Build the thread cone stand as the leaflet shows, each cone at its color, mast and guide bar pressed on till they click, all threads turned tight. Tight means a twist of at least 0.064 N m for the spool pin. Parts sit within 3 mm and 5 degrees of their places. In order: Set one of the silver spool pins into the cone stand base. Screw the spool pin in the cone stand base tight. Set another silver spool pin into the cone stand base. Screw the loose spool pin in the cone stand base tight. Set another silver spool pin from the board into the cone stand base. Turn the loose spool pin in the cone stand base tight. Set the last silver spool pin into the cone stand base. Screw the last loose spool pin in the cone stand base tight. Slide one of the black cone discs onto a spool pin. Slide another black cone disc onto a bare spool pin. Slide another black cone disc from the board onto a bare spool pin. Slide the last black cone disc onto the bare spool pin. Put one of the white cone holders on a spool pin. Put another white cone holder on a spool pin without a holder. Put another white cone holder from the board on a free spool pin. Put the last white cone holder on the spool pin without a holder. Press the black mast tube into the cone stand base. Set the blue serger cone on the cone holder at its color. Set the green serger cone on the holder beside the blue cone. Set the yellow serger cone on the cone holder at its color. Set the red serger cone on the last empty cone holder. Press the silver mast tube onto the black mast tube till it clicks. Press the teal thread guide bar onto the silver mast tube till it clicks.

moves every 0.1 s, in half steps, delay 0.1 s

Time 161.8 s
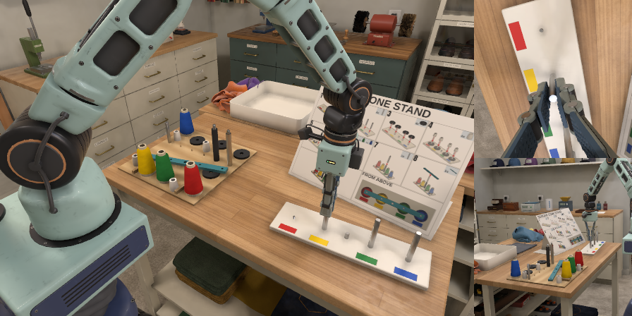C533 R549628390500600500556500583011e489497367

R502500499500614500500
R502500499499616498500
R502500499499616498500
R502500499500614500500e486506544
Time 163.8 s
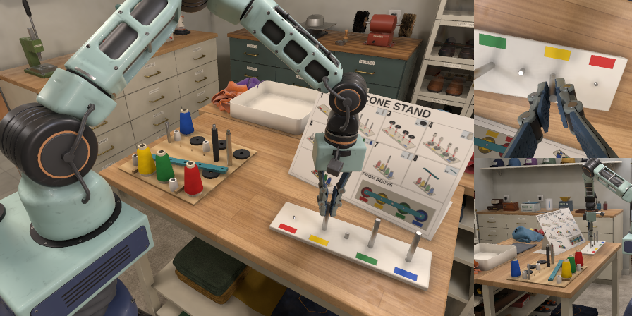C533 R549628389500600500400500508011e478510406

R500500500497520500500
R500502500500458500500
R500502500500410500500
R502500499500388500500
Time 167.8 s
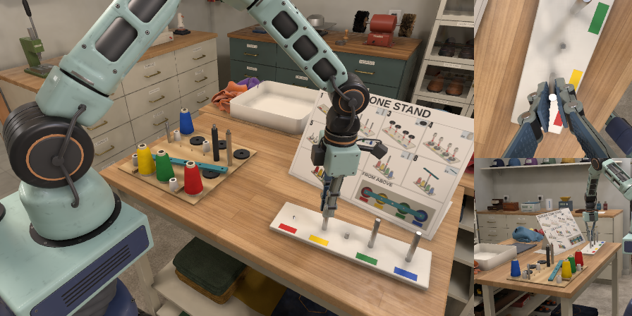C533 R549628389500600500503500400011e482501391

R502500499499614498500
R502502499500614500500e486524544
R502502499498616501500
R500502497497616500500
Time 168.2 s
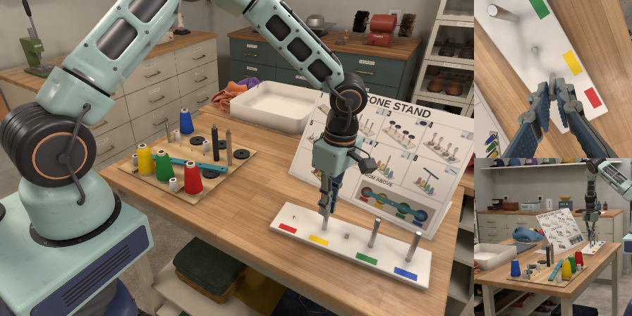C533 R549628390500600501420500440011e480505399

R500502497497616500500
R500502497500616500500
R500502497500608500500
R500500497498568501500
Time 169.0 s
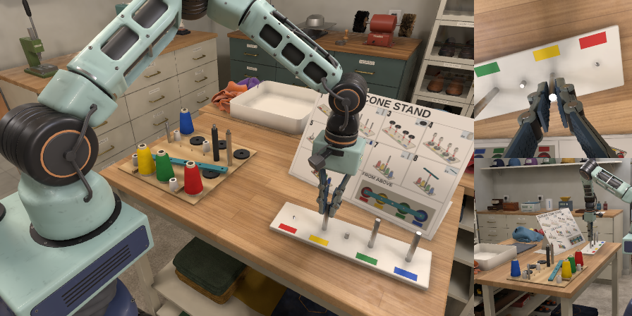C533 R550628390500600500414500550011e477512409

R500500497498500501510
R500500497500502500500
R499502498500494500500
R498502501500454500500
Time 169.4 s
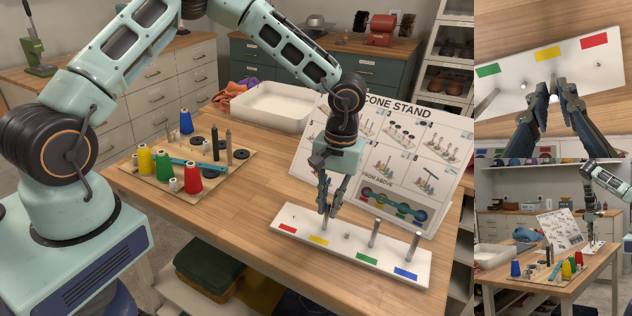C533 R550628389500600499414501551016e477512409

R498500501500410500500
R500498500500388500500e508476471
R500500500500386500500
R501500502500386500500
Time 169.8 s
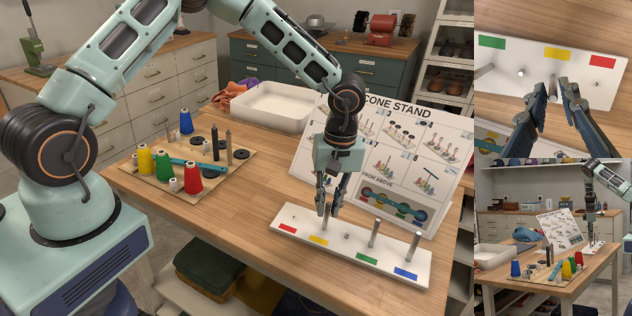C533 R549628389501600500400501498021e478509405

R502500499500384500500
R500498500500384500500
R498500501500384500500
R500500500500386500500
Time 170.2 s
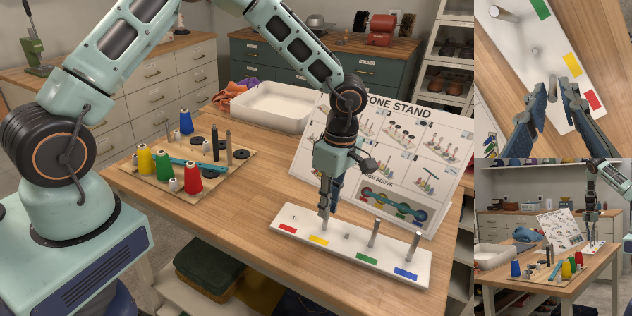C533 R550628389501600500428500431021e480504397

R500500500500384500500
R500500500500386500500e511488469
R500500500500384500500
R500500500500386500500
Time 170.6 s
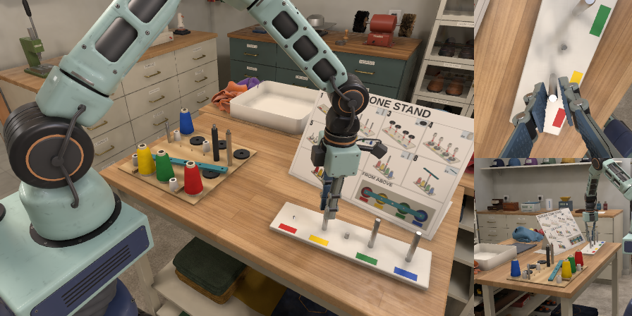C533 R550628389501600500506500400021e483500389

R502498499500386500500
R500498500500386500500
R500500500500386500500
R500500500500386500500
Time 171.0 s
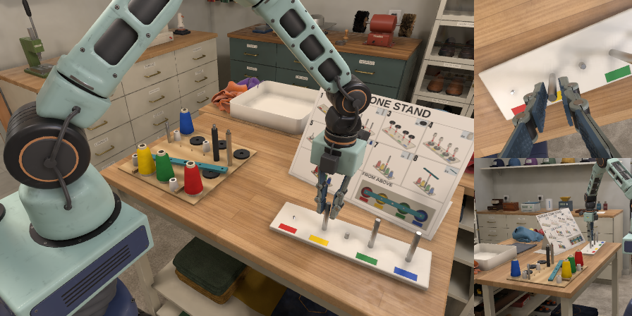C533 R550628389500600500585500448021e485498381

R500500500500384500500
R500500500500386500500
R500500500500384500500
R500500500500386500500e509500470
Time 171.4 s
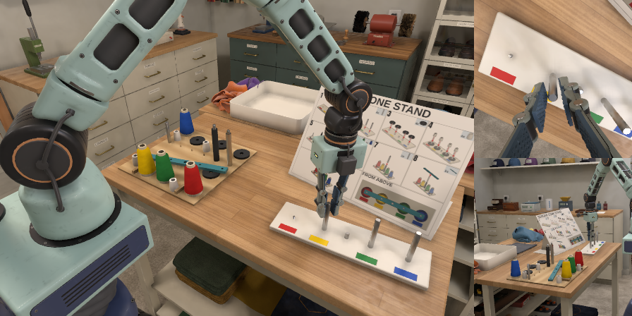C533 R550628389500600500598500520021e488497372

R500500500500392500486
R500500500500430500500
R500500500500482500500
R500502500500544500500
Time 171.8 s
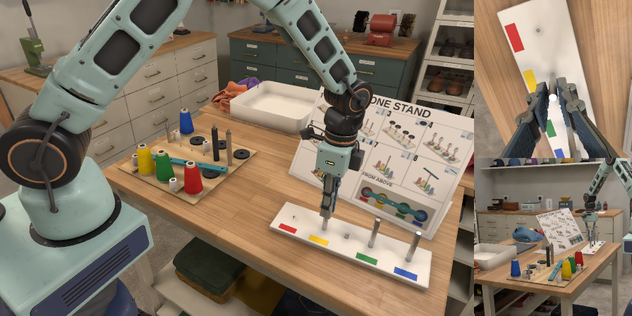C533 R550628389500600500551500586011e490497366

R500502500500594500500
R500502500500616500500
R500502500500618500500
R500502500500614500500
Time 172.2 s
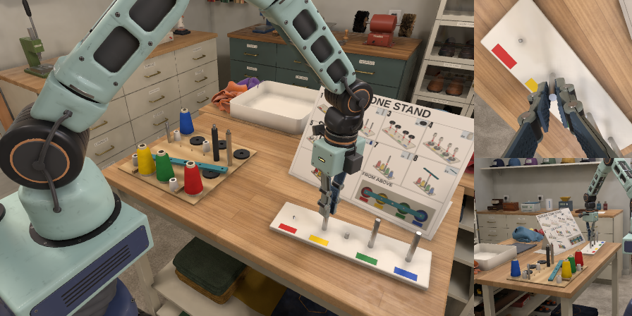C533 R550628389500600500589500546011e488497371

R500502500500614500500
R500502500500616500500
R501502502498616501500
R501502502498614501500e486510547
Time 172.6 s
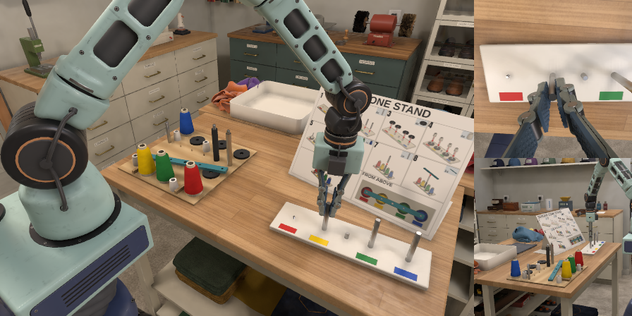C533 R549628389500600501593500463011e486498379

R501502502500614500500
R500502500499614498500
R502502499499616498500
R502502499500616500500
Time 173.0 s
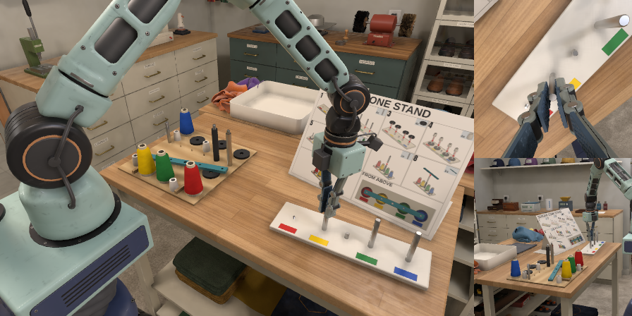C533 R549628389500600500532500405011e483500388

R502502499500618500500
R502502499498616501500
R502502499498616501500e486524544
R502502499499616498500
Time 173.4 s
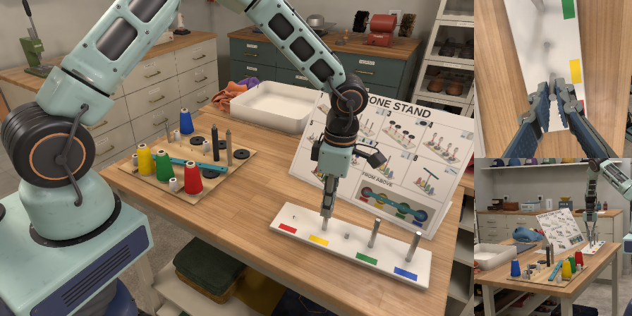C533 R549628390500600500449500414011e481503395

R500502497499614498500
R500502497500614500500
R500502497498616501500
R500502497498616501500
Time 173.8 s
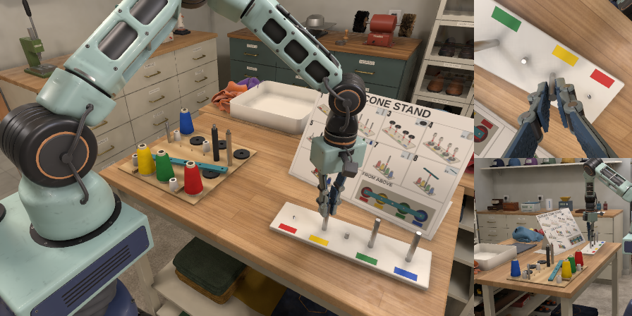C533 R549628390500600501402500483011e478508403

R500502497498608501510e489530537
R500502497497570500500
R499502498497520500500
R498502501500458500500
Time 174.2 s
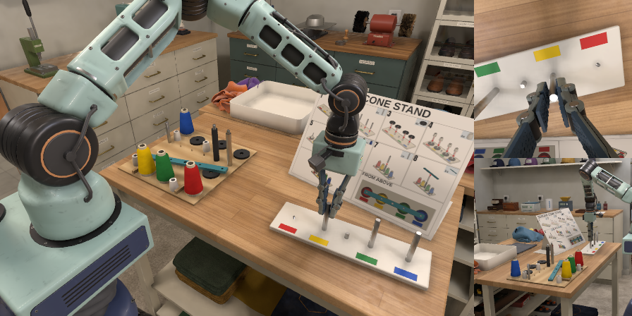C533 R550628389500600500413500550014e477513410

R500500500500410500500
R500500497500388500500
R500498500500384500500
R500498500500384500500
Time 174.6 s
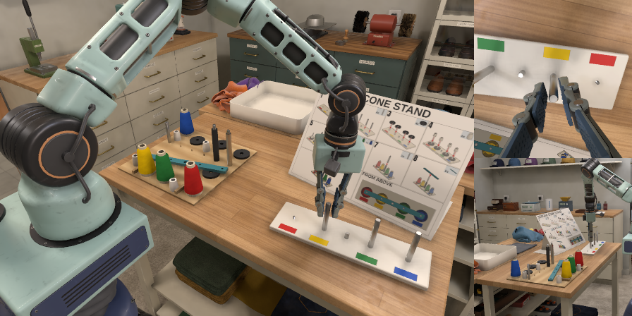C533 R550629389500600500400500502021e478509405

R500500500500384500500e509480470
R500500500500386500500
R498500501500386500500
R500500500500384500500
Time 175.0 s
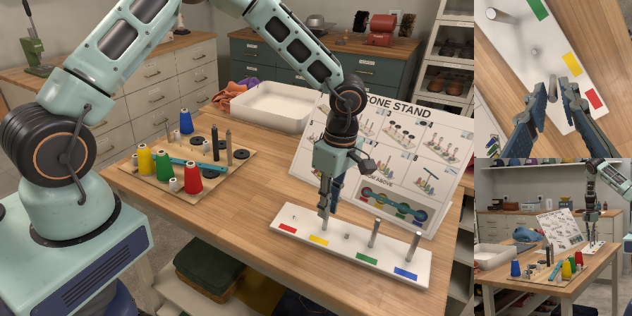C533 R550628389501600500426500433021e480504398

R500500500500386500500
R500500500500386500500
R500500500500384500500
R500500500500386500500
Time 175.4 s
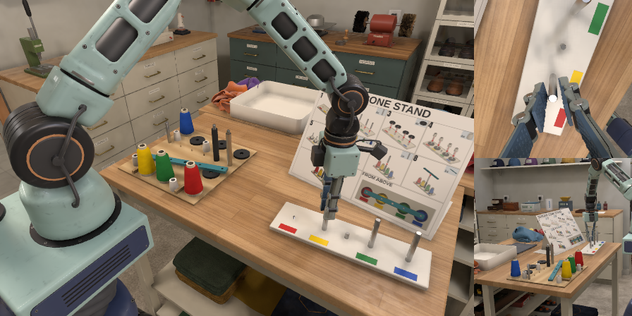C533 R550628389501600500513500401021e483500389

R500500500498386501500
R500500500500386500500
R500500500500386500500
R500500500500386500500e511496469
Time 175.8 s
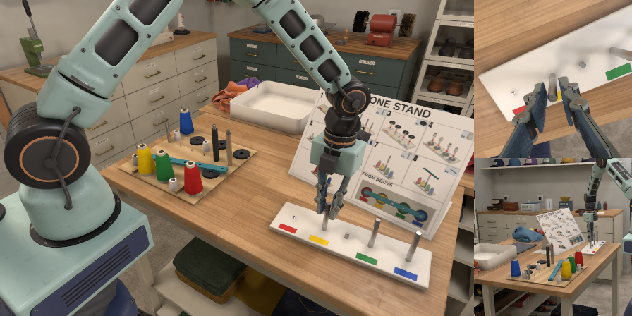C533 R550629389500600500584499445021e485498381

R500500500500386500500
R500500500500386500500
R502498499500384500500
R500500500500384500500
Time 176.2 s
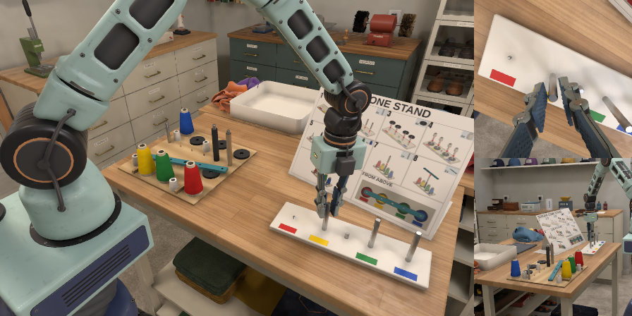C533 R550628389501600500596500527021e488497373

R500500500500392500500
R500500500500434500500
R500500500500476500500
hold
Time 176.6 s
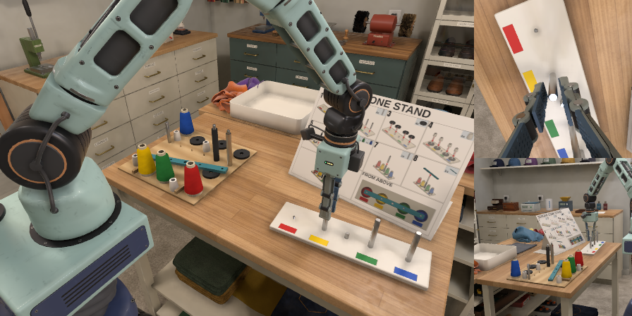C533 R550628389501600500557500582021e490498366

hold
R500500500500500500486
R500500500500506500500
R500500500500546500500
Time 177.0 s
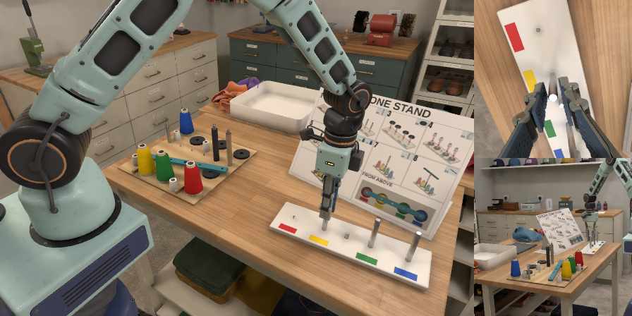C533 R550628389501600500553500585021e490498366

R500500500500590500500
R500500500500612500500
R500500500500614500500e486502544
R500500500500614500500
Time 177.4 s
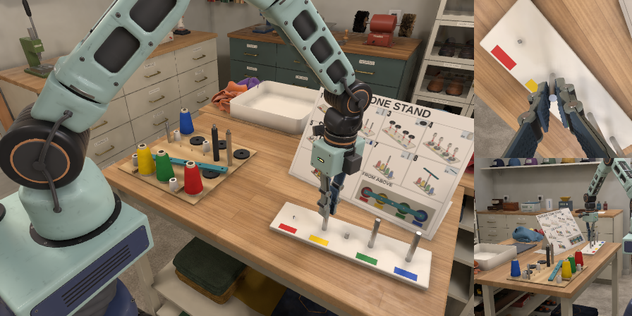C533 R550628389500600500589500545011e488497371

R500500500500614500500
R500500500500612500500
R500500500498612501500
R500500500498614501500
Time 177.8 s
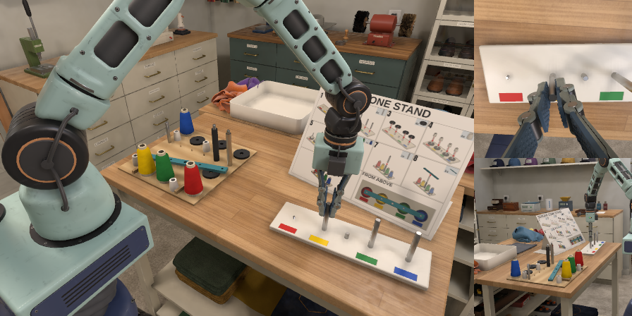C533 R550628389500600500593500463011e486498379

R500500500500612500500
R502500499499612498500
R502500499500612500500e486514544
R502500499500612500500
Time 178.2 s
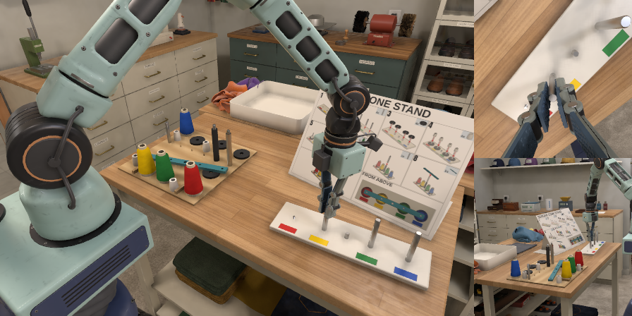C533 R549628389500600500534500406011e483500387

R502500499499612498500
R502500499497612500500
R502500499498612501500
R502500499500612500500
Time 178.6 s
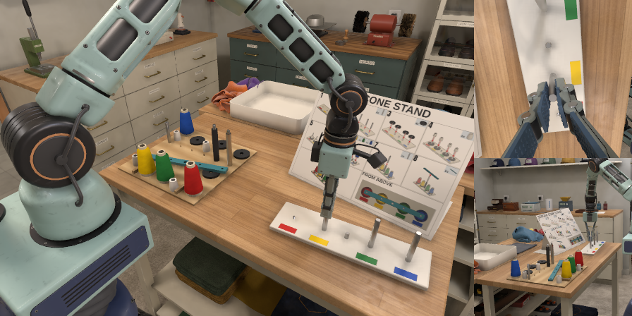C533 R549629390500600500452500412011e481503396

R502500499499614498500
R502500499499612498500
R500500497499612498500
R500500497500614500500e489528537
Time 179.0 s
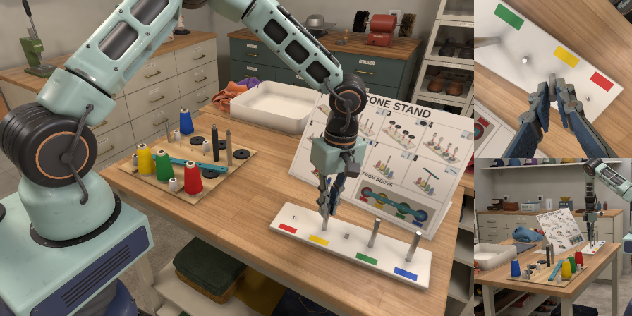C533 R549629390500600500403500477011e479508403

R500500497500614500500
R499500498498614501500
R499500498498608501500
R499500498498584501500
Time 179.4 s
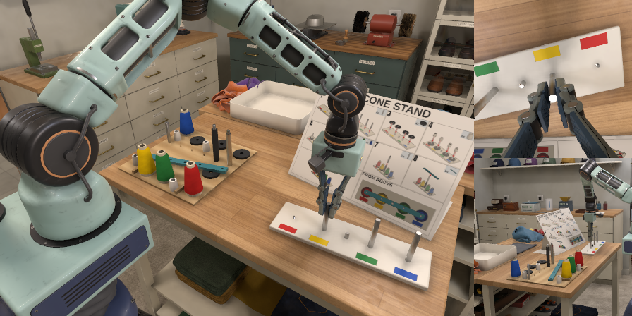C533 R549629390500600500419500558011e477513410

R499500498499558498500
R500500500499530498500
R502500499500510500500
hold
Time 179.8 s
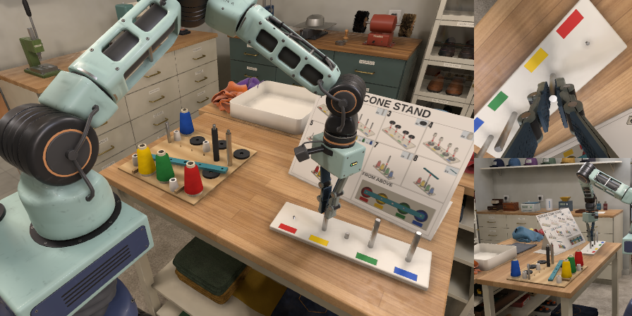C533 R549629389501600500453501588011e475516414

hold
R500500500500518500500
R500502500500532500500e497514512
R500502500500524500500
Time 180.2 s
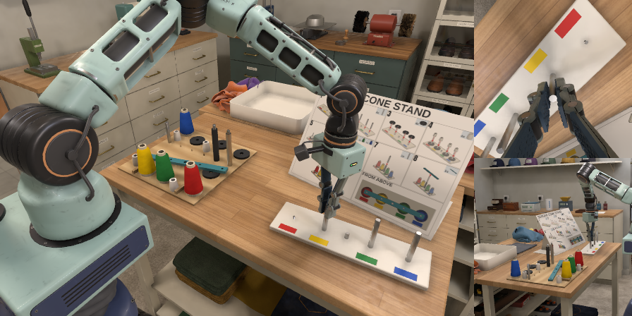C533 R549629389500600500455500589011e476517414

hold
hold
R500502500500500500511
hold
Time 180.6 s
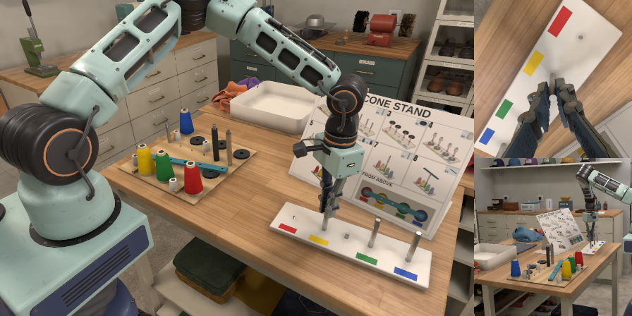C533 R549629389500600500468500595011e475518415

hold
hold
hold
hold
R500476500500476500500
